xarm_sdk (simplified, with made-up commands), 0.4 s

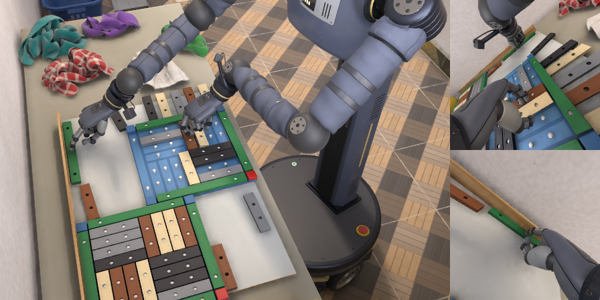R 655 -276 757, 12 -3 -99, 95 -28 12, 0, tips 33 78 94, 29 116 119, 5 40 64, -10 37 59, -22 38 55. L 392 -136 781, 3 -1 -100, -96 27 -3, 30, tips 15 -24 124, 24 -69 125, 6 -69 125, -11 -43 56, -22 -42 51. Base. Camera 909 758 1810, -38 -56 -74, -83 56 0
right.set_servo_cartesian([654.8, -276.4, 756.5, 173.0, -0.3, 73.6])
right.set_gripper_position(0)
right.move_thumb(32.7, 78.2, 94.3)
right.move_index(29.1, 116.0, 118.7)
right.move_middle(5.4, 40.2, 64.3)
right.move_ring(-9.6, 37.2, 58.8)
right.move_little(-22.0, 37.8, 54.6)
left.set_servo_cartesian([391.8, -136.5, 781.2, -178.4, -0.3, -105.4])
left.set_gripper_position(264)
left.move_thumb(15.1, -24.1, 124.3)
left.move_index(23.5, -68.5, 125.5)
left.move_middle(6.2, -69.4, 125.2)
left.move_ring(-10.6, -42.6, 55.7)
left.move_little(-22.0, -41.6, 51.0)
base.move(0.0, 0.0, 0.0)

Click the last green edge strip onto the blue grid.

right.set_servo_cartesian([629.4, -268.7, 753.8, 173.8, -0.1, 73.6])
right.move_thumb(32.8, 78.1, 94.3)
right.move_index(28.2, 106.7, 123.3)
right.move_middle(5.2, 39.4, 64.5)
right.move_ring(-9.5, 37.2, 59.6)
right.move_little(-21.8, 37.8, 54.6)
left.set_servo_cartesian([374.4, -131.0, 785.1, -186.8, -0.2, -105.3])
left.set_gripper_position(329)
left.move_thumb(15.1, -21.1, 124.3)
left.move_index(23.6, -72.7, 125.6)
left.move_middle(6.2, -73.3, 125.2)
left.move_ring(-10.4, -40.6, 62.4)
left.move_little(-21.0, -39.6, 56.0)
base.move(0.1, 0.0, 0.0)
